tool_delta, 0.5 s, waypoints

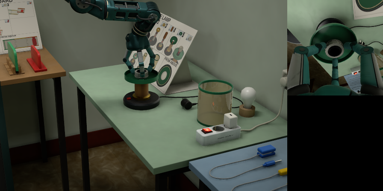R -10 665 1778, 12 99 -5, 90 -13 -42, 56, tips 0 -36 152, 31 18 152, -31 18 152. Base. Camera 1605, 0 40 92, 100 0 0

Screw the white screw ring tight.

R501499499500516372499t500501500i500500500m500500500 B500500500
